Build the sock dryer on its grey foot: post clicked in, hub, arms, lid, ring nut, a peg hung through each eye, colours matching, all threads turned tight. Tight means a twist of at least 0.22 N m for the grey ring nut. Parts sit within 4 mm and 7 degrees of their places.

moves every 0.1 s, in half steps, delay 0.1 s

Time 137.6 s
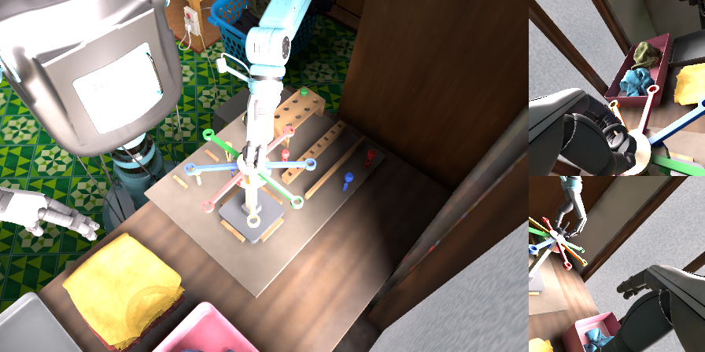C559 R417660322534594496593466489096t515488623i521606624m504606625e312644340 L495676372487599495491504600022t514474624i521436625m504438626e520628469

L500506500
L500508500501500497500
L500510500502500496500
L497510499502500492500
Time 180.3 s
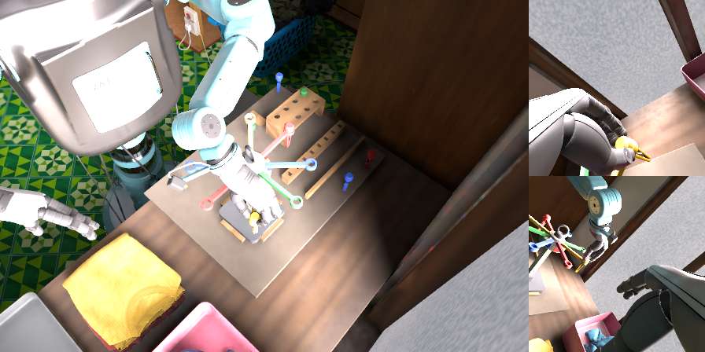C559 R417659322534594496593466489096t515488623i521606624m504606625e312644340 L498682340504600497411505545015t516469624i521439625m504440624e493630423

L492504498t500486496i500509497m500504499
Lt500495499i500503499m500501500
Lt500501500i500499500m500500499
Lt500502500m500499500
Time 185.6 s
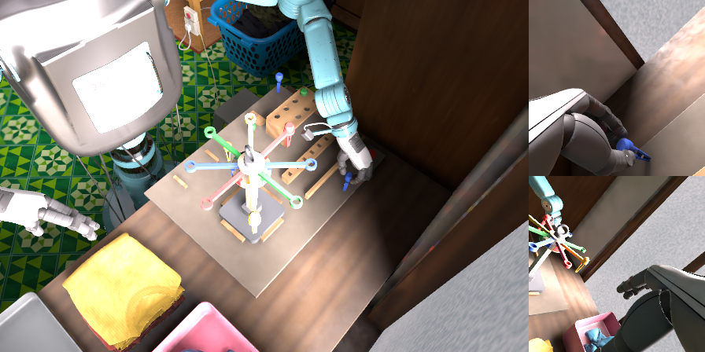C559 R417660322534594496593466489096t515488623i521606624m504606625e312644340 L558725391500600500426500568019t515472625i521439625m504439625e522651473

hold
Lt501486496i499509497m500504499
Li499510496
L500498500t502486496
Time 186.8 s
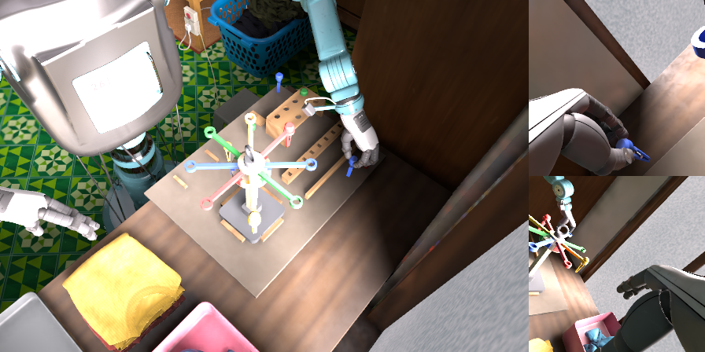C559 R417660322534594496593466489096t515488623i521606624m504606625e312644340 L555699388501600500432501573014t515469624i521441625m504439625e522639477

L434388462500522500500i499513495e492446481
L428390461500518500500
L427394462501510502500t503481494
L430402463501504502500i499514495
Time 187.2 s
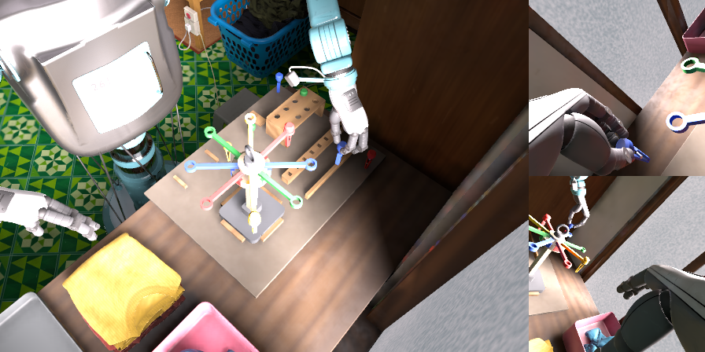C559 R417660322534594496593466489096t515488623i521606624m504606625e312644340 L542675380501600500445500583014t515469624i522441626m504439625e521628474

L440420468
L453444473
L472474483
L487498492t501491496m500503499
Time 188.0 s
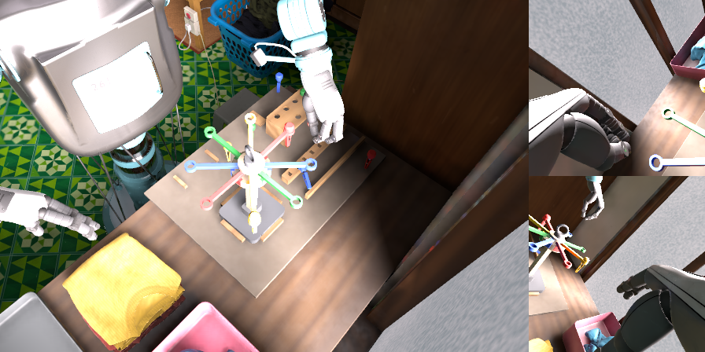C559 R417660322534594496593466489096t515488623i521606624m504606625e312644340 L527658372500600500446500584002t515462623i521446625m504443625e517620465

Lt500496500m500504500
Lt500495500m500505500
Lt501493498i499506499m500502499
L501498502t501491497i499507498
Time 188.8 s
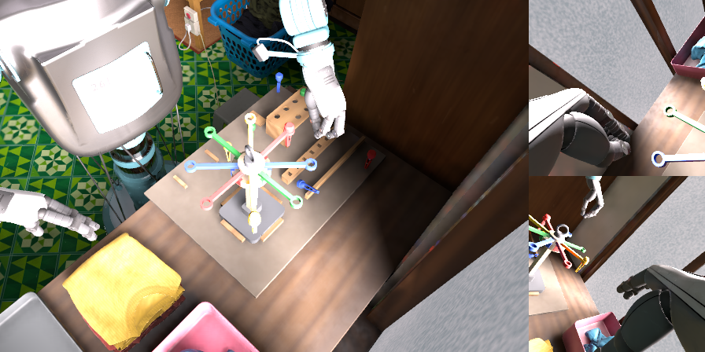C559 R417660322534594496593466489096t515488623i521606624m504606625e312644340 L529656375500600500446500584002t515461624i521446625m504442625e518620468

L529470608502512496500
L527480619506522491500m500497500
L521506618508532487500i500499500e498526609
L513538606508542483500e492534607
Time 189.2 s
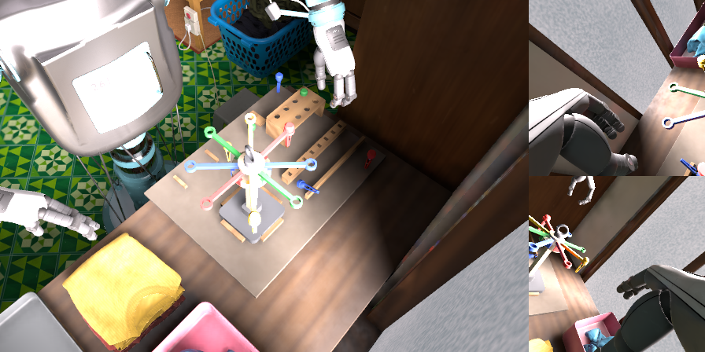C559 R417660322534594496593466489096t515488623i521606624m504606625e312644340 L534650396504600502453500588036t515478624i521427625m504427626e519622487

L507578582506550479500
L502608557506556477500
L496628529505562475500
L492634510501564473500
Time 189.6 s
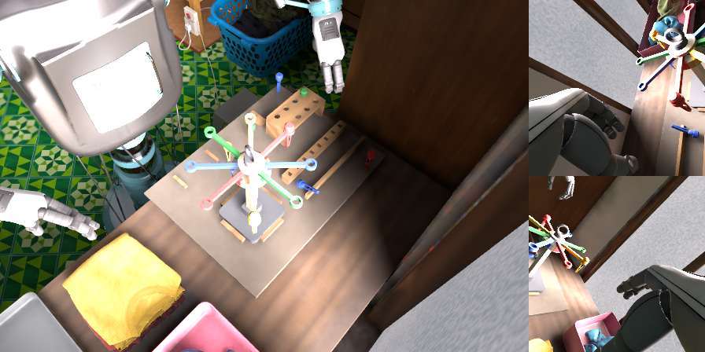C559 R417659322534594496593466489096t515488623i521606624m504606625e312644340 L536665414519598502486501599037t515479624i521427625m504427625e517632507

L489634495496566472500
L488634489494566473500
L487632480491562475500e505530489
L484630472487558477500e509530474
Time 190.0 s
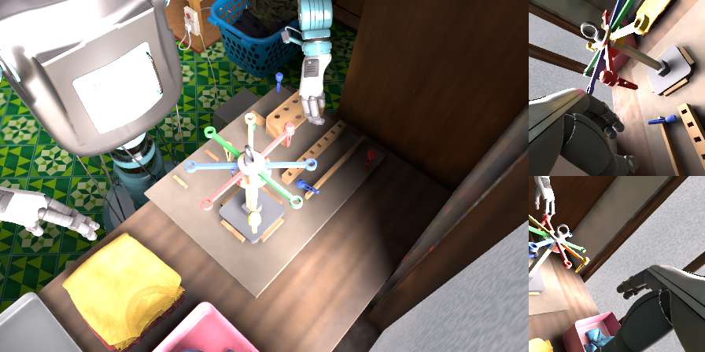C559 R417660322534594496593466489096t515488623i521606624m504606625e312644340 L535693414536592487534500594037t515479624i521427625m504427625e516642512

L480626463487554480500e514538457
L477622458487546484500e516550444
L473604453489534488500
L472580454492524491500
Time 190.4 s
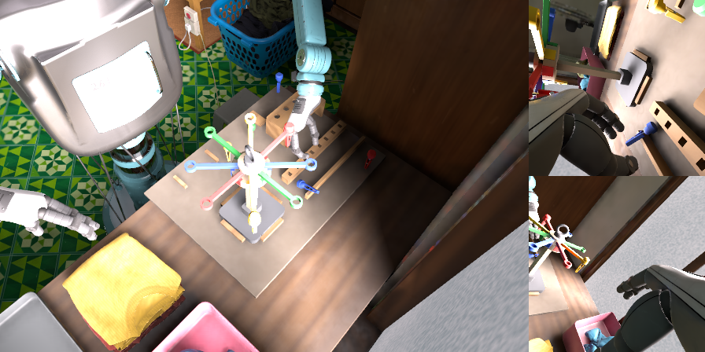C559 R417660322534594496593466489096t515488623i521606624m504606625e312644340 L531720406539585464567501575037t515479624i521427625m504427625e519650504

L473550463
L479526476
L489510488
hold
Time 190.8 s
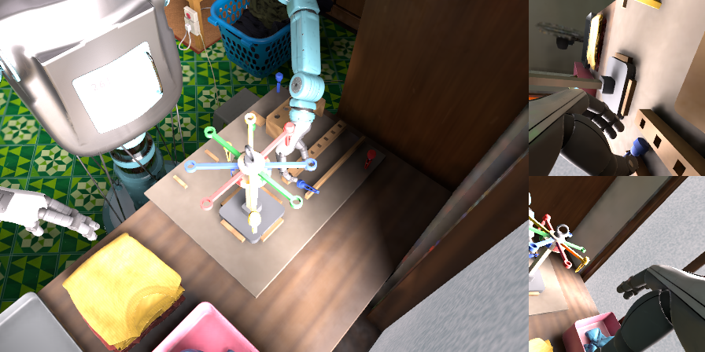C559 R417660322534594496593466489096t515488623i521606624m504606625e312644340 L525732398538582457574501567037t515479624i521427625m504427625e520657495

hold
hold
L503508498502502499500
L507518493
L511528488
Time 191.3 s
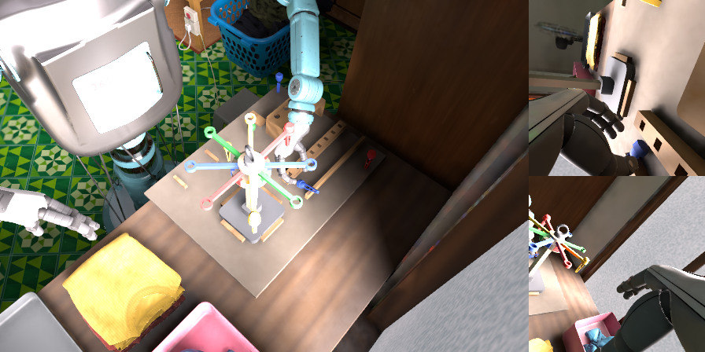C559 R417660322534594496593466489096t515488623i521606624m504606625e312644340 L525733397538582457574500567037t515479624i521427625m504427625e520658494

L513532484503500501500
L511528488
L508518490t500496500i500503500m500503500
Lt500494500i500505500m500505500
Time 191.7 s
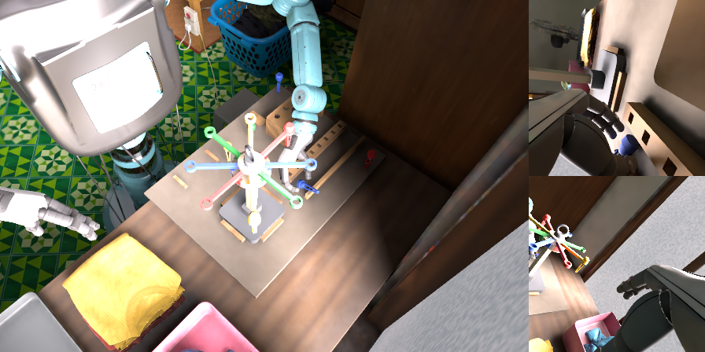C559 R417660322534594496593466489096t515488623i521606624m504606625e312644340 L528739394538583458575499566037t515479624i521427625m504427625e520663490

L502502499i500505500m500505500
Lt500495500i500505500m500505500
Lt500496500i500505500m500505500
Lt500496500i500505500m500505500
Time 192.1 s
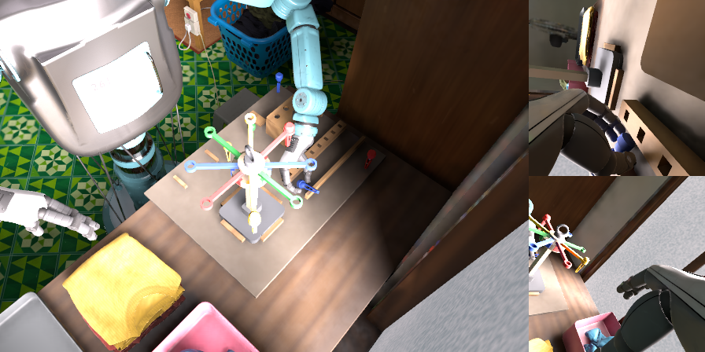C559 R417660322534594496593466489096t515488623i521606624m504606625e312644340 L528740394538583458575499566025t515473624i521433625m504433625e519664489

Lt500496500i500505500m500505500
Lt500501500i500501500m500505500
Lm500506500
Lt500497499i500503499m500501499
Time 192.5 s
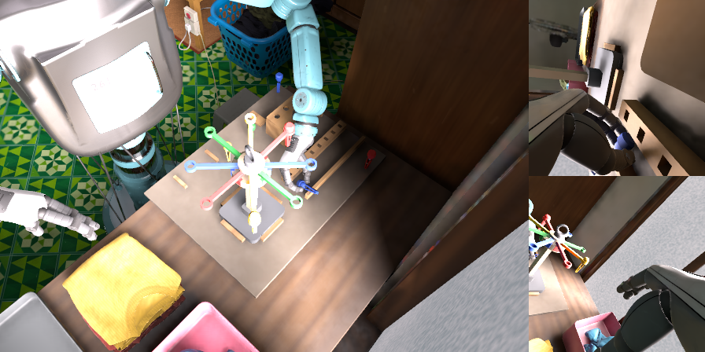C559 R417660322534594496593466489096t515488623i521606624m504606625e312644340 L528740394538583458575499567019t515471625i521436626m504439626e519664489

Lt501488497i500508498m500501499
Lt502481495i500512497m500503498
Lt502478493i499514495m500506497
hold
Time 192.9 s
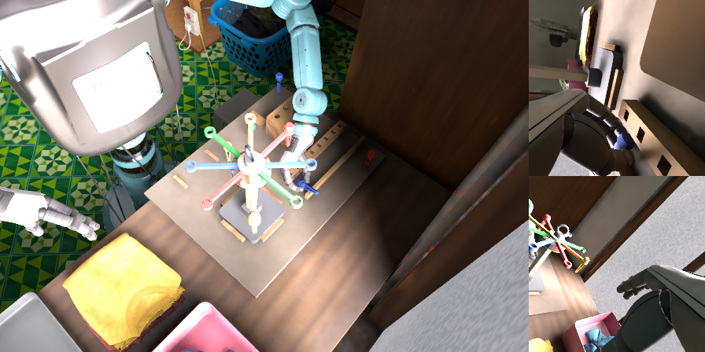C559 R417660322534594496593466489096t515488623i521606624m504606625e312644340 L528740394538583458575499567016t515470624i522437626m504440625e519664489

L500498500
L500486500
L502472499
L503462501e506470506
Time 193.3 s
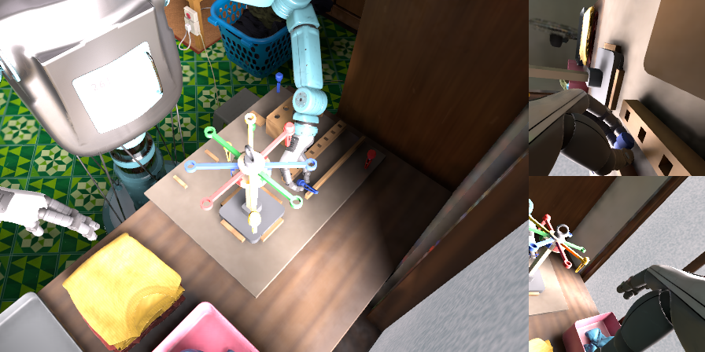C559 R417660322534594496593466489096t515488623i521606624m504606625e312644340 L528739394538583458575499566015t514469624i521438625m504440625e519663489

L507460503502498503500
L524458511511490509500
L538456518519482518500
L543438514527472530500
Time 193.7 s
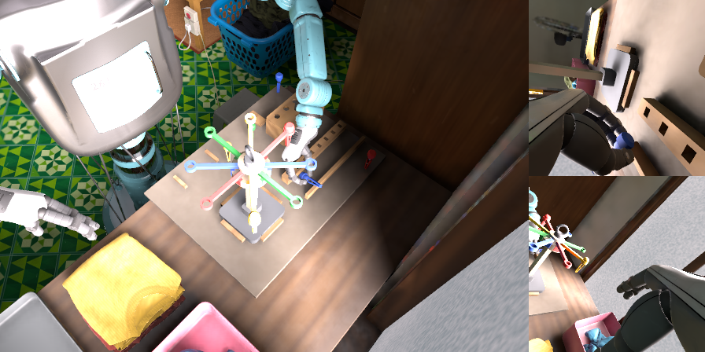C559 R417660322534594496593466489096t515488623i521606624m504606625e312644340 L531731395536585462573499569015t514469624i521438625m504440625e521657491

L538424506531464539500
L522420493533460545500
L509426484532460548500e504458449
L500432478528460549500
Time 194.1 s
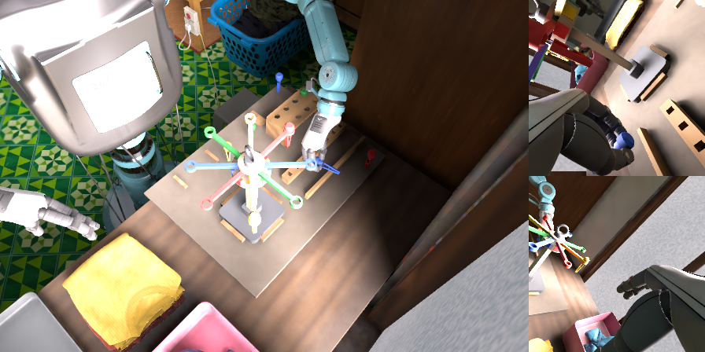C559 R417660322534594496593466489096t515488623i521606624m504606625e312644340 L537717398517598488554500584015t514469624i521438625m504440625e522649486

L497436478524460551500
L494440480519460554500
L494444480515460555500
L495448482511460555500
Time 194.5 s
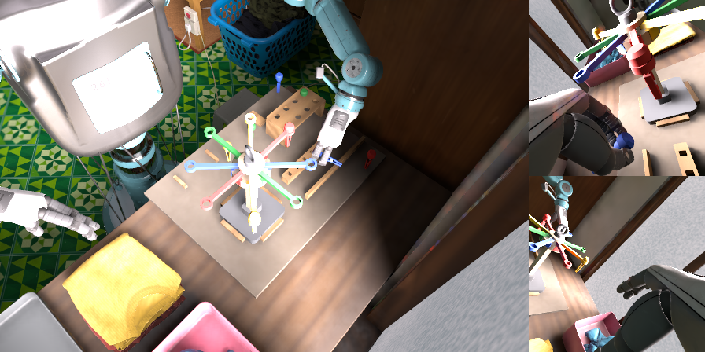C559 R417660322534594496593466489096t515488623i521606624m504606625e312644340 L535703394480598506527500596015t514469624i521438625m504440625e522644475

L497446481506460556500
L499446484502460557500e499520496
L499448484497462557500e498534508
L501448487494460557500e502542521
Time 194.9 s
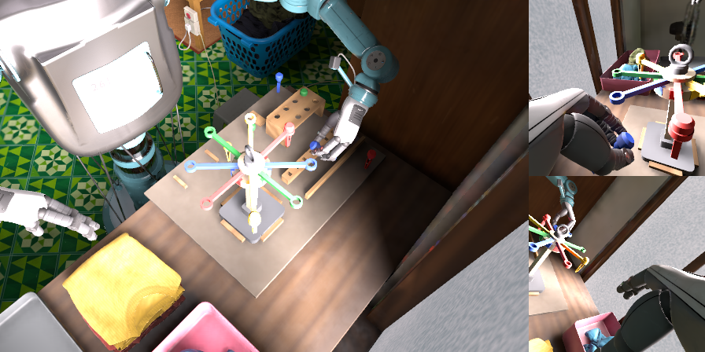C559 R417660322534594496593466489096t515488623i521606624m504606625e312644340 L533690389441581499498500600015t514469624i521438625m504440625e522645471

L502446484492460556500e499542532
L501444483486460555500e498546540
L498442482482460555500e495550547
L496436476478460553500e491554544
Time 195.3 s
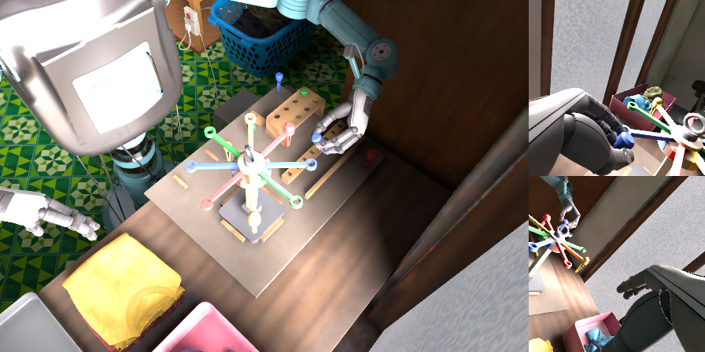C559 R417660322534594496593466489096t515488623i521606624m504606625e312644340 L532678385418550474469500595015t514469624i521438625m504440625e522654477

L491434468476462550500e487554538
L486442464478468539500e486550522
L484454465481476529500e487542509
L488478474487486516500e490530499
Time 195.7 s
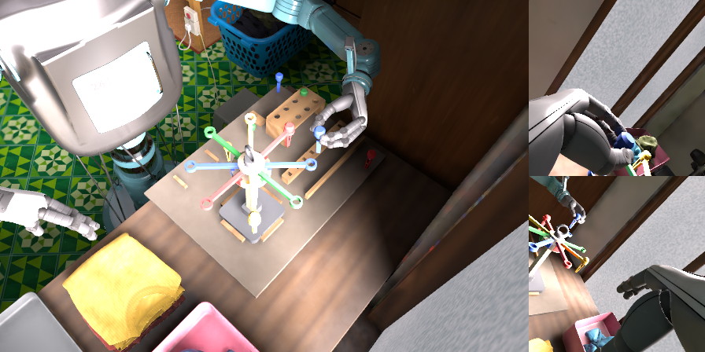C559 R417660322534594496593466489096t515488623i521606624m504606625e312644340 L530663378417514446445499584015t514469624i521438625m504440625e519665485

L493500486493494507500
L496506493
hold
hold
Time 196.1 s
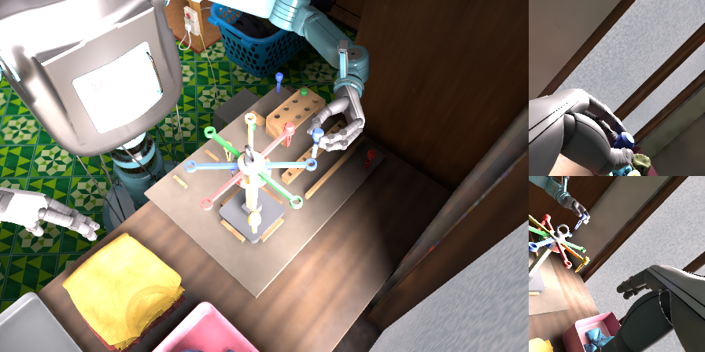C559 R417660322534594496593466489096t515488623i521606624m504606625e312644340 L529660374420504440440500580015t514469624i521438625m504440625e518670485

hold
L500506500506500501500
L499510503511500502500
L499510503513498501500
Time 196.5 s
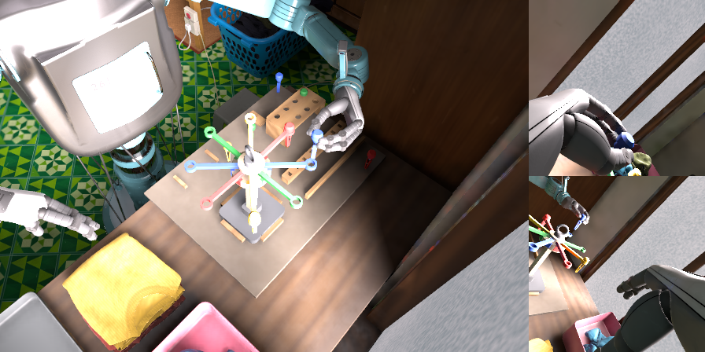C559 R417660322534594496593466489096t515488623i521606624m504606625e312644340 L529661374420505440440498580015t514469624i521438625m504440625e518669485

L498510501512498499500
L499510498507500500500
L500514500
L500524500
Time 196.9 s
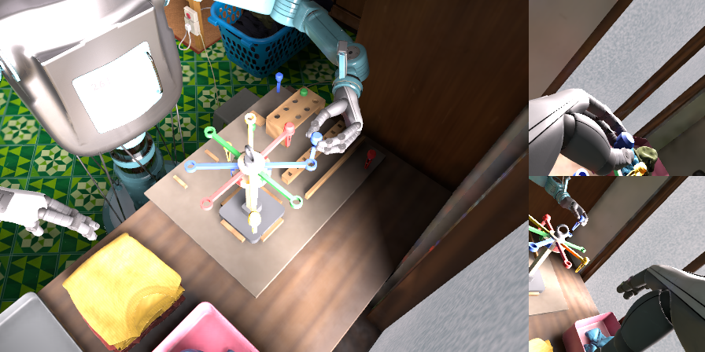C559 R417660322534594496593466489096t515488623i521606624m504606625e312644340 L528664374421509440439492579015t514469624i521438625m504440625e519667486

L500532500
L500538500
L500538500
L500540500
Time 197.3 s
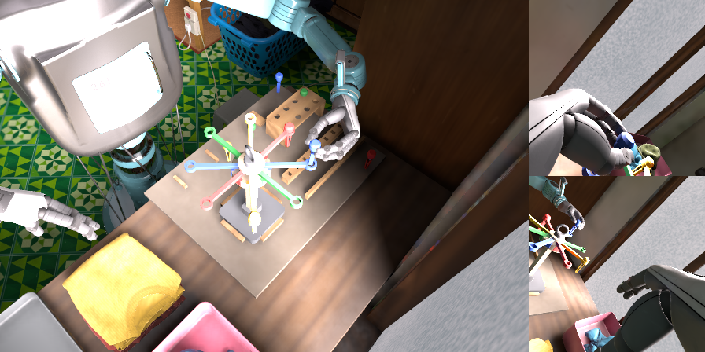C559 R417660322534594496593466489096t515488623i521606624m504606625e312644340 L528671374421509440439492579015t514469624i521438625m504440625e517670485

L500538500
L499538498
L499536498
L500522500
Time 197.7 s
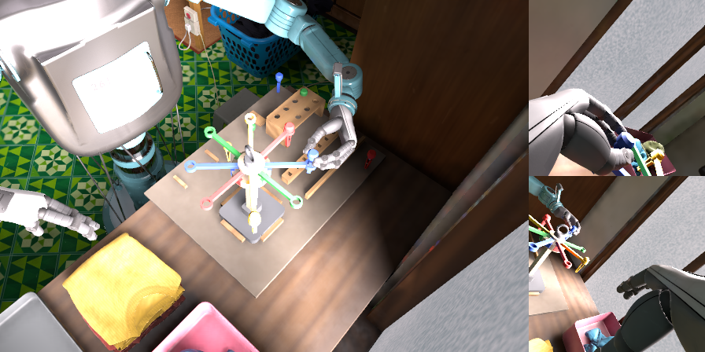C559 R417660322534594496593466489096t515488623i521606624m504606625e312644340 L528678374421509440439492579015t515469624i521438625m504440625e516674484

Lt502480494i499515495
hold
hold
L500506500t500490497i499508497m500502499
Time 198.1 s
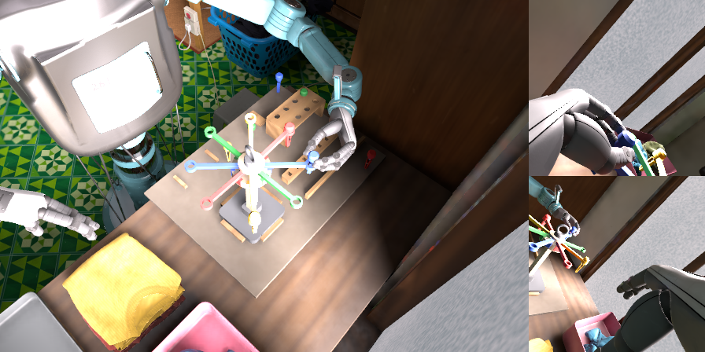C559 R417660322534594496593466489096t515488623i521606624m504606625e312644340 L529679374421508440439493579015t517468624i521437626m504441625e515676484

L500502500t499500500i500501500m500501500
L500500500500500500500t500501500i500499500m500499500
Lt500501500i500499500m500498500
L509500506t500501500i500498500m500497500
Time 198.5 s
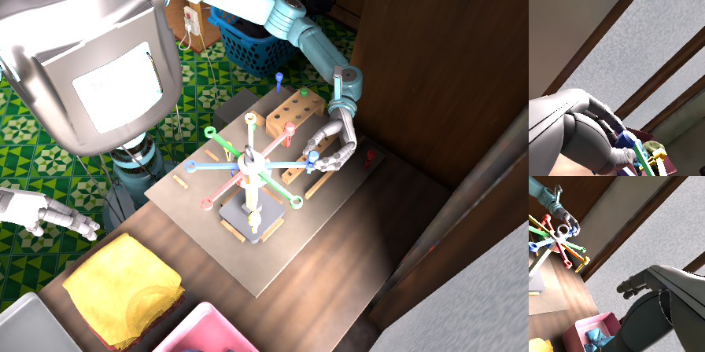C559 R417660322534594496593466489096t515488623i521606624m504606625e312644340 L529679374421508440439493579018t516471625i521435626m504440625e515676484

L519498514t500502500i500498500m500497500
L529496522t499508499i500492499m500490500
L533494524m500490500
L529494522t499506500i500495500
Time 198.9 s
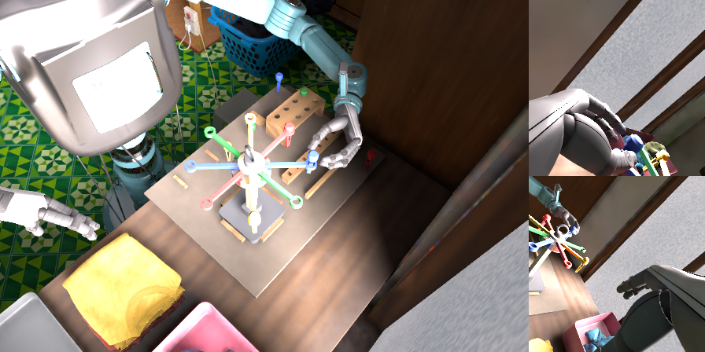C559 R417660322534594496593466489096t515488623i521606624m504606625e312644340 L533679377421508440439493579029t516475624i521430625m504432625e515675485

L522494514503500498500
L508486504512502485500
L494476494521504469500
L485468488533506452500
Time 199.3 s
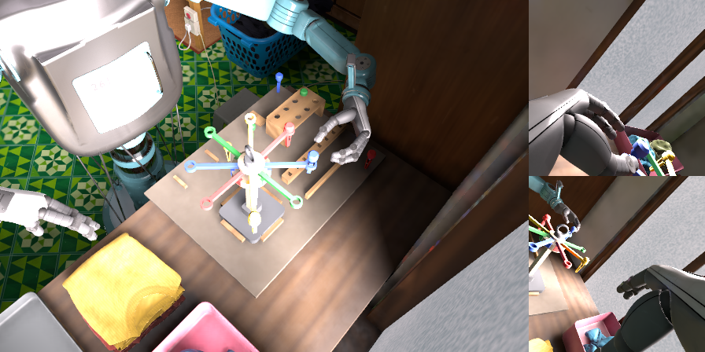C559 R417660322534594496593466489096t515488623i521606624m504606625e312644340 L536677379421517441439493579038t515480624i521427626m504428625e517672485

L482466483542506436500
L482466483546508428500
L479470483549508426500
L478472481548508425500
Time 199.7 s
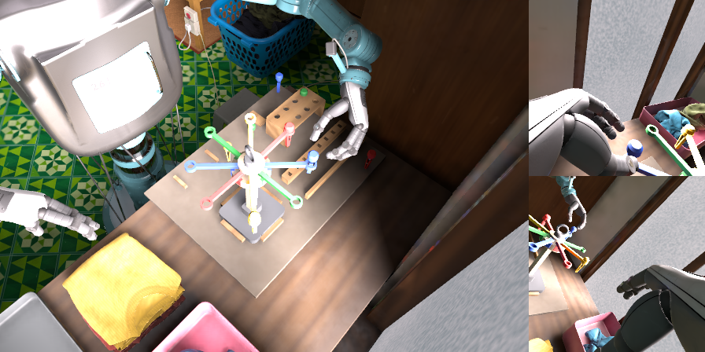C559 R417660322534594496593466489096t515488623i521606624m504606625e312644340 L533672377438566458441496581038t515480625i521427626m504427625e521656484

L478472481545508424500
L475474481543508428500
L475476481539506436500
L480482484528504452500
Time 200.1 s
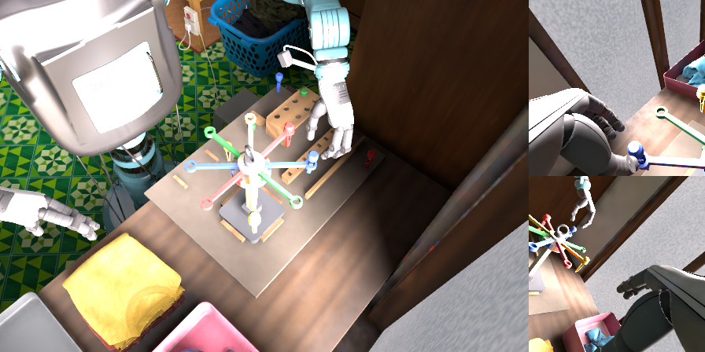C559 R417660322534594496593466489096t515488623i521606624m504606625e312644340 L529668374481598489444499583038t515480625i521427626m504427625e522641472

L486488490516502470500
L494494494507502486500
hold
hold
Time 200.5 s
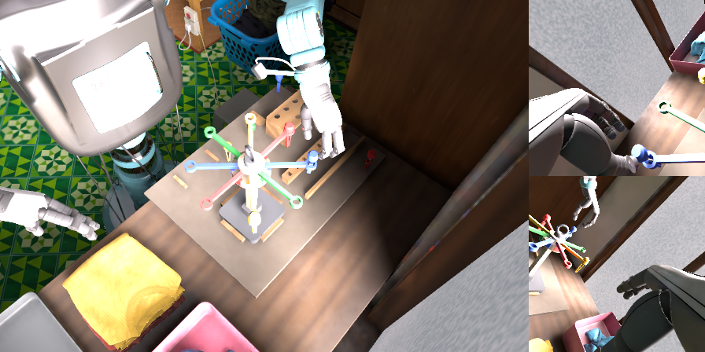C559 R417660322534594496593466489096t515488623i521606624m504606625e312644340 L528665372500600500445500584038t515480625i521427626m504427625e520635464

hold
hold
L500508500503500501500e499494498
L499518498
L498524497504500499500
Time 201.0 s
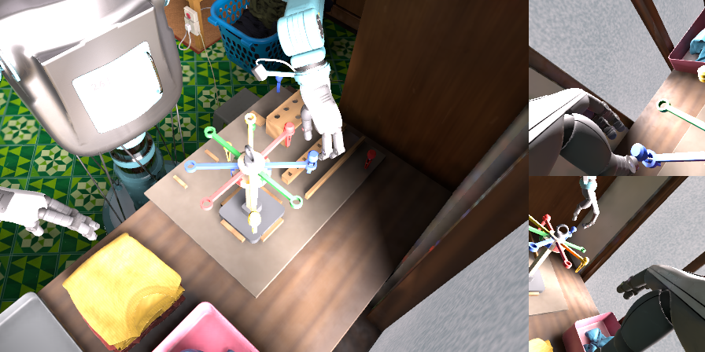C559 R417659322534594496593466489096t515488623i521606624m504606625e312644340 L528667373500600501446499584038t515480625i521427626m504427625e520634464

L499528498506500501500
L499526498504500499500
L500524500
L500520500
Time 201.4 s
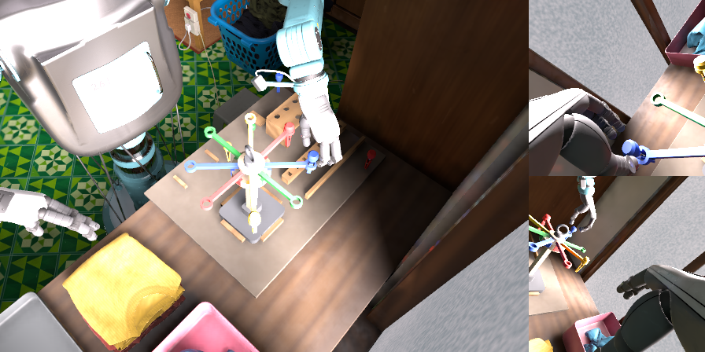C559 R417660322534594496593466489096t515488623i521606624m504606625e312644340 L528672372500600504446497584038t515480625i521427626m504427625e520636463

L501516502
L498510501
L500504500
hold
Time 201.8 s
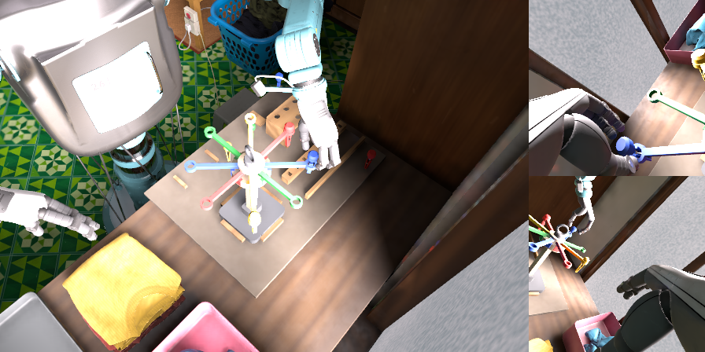C559 R417660322534594496593466489096t515488623i521606624m504606625e312644340 L528675372501600504446497584038t515480625i521427626m504427625e520638463

Lt500496500i500504500m500502501
Lt500494500i500506500m500504501
Lt500494500i500506500m500505500
Lt500495500i500506500m500506500
Lt500495500i500506500m500506500
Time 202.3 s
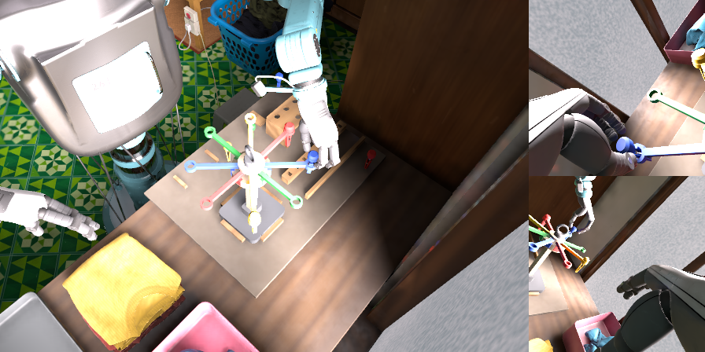C559 R417660322534594496593466489096t515488623i521606624m504606625e312644340 L528675372501600504446497584028t515475625i521432626m504431626e520638463

Lt500495500i500506500m500506500
Lt500501500i500506500m500506500
L500500500i500502500m500506500
Lm500506499
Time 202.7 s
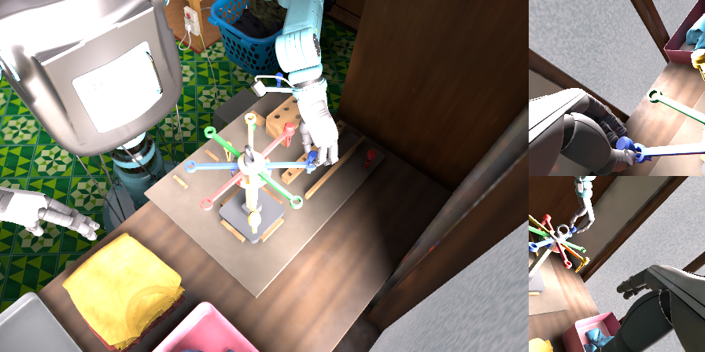C559 R417660322534594496593466489096t515488623i521606624m504606625e312644340 L528675372501600504446497584019t515472625i521438626m504439626e520638463

Lt500497499i500502499m500501499
Lt501489498i499507498m500502499
Lt501482495i499511496m501504498
Lt501484496
hold
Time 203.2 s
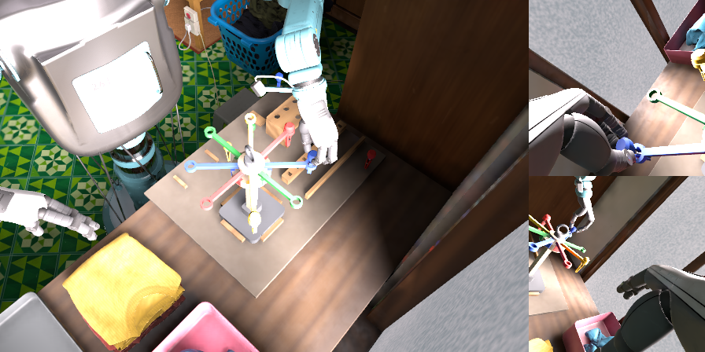C559 R417660322534594496593466489096t515488623i521606624m504606625e312644340 L528675372501600504446497584015t515471624i521441625m504441625e520638463

Lm500505498
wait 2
L499500503496502501500
L499500503493502500500
L499504503
L501510502497500499500
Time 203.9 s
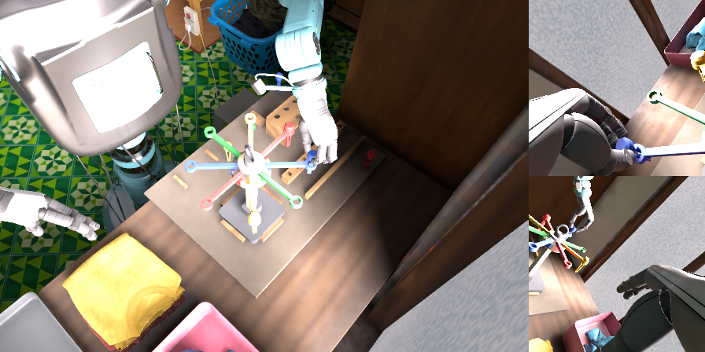C559 R417660322534594496593466489096t515488623i521606624m504606625e312644340 L528675373501600501446499584015t515471625i521441625m504442625e521638465

L500520500
L500528500t501483495i499511497
L500536500t501481494i499512496m500505498
L500538500t502479493i499513495m501506497
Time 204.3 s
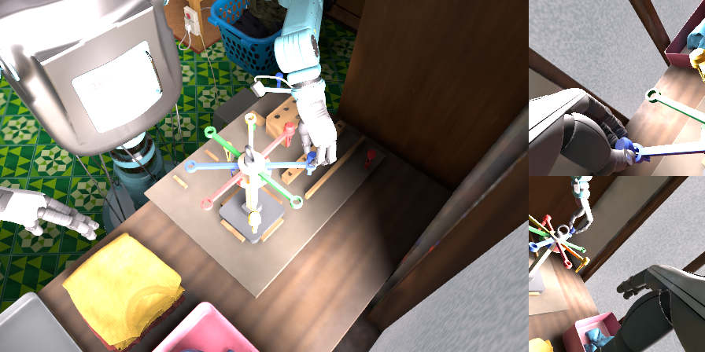C559 R417659322534594496593466489096t515488623i521606624m504606625e312644340 L527677373501600500446501584015t515471624i521441626m504442625e521640466

L501536502
L501534502
L500528500t502480494m500506498
L500522500
